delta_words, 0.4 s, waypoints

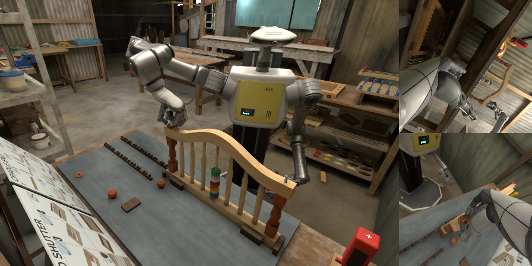R -100 369 714, -16 98 9, 97 17 -19, 14, tips 16 30 122, 18 73 123, 7 47 72, -10 45 64. L 408 760 843, -61 -77 -19, 38 -50 77, 104, tips 9 10 133, 25 -112 135, 6 -113 135, -11 -113 131. Base. Camera 1395, 1 49 87, 100 -2 0

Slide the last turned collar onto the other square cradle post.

R open 10t499493500i499506500m499500507r500499506 L right 0 tipaway 0 B500500500
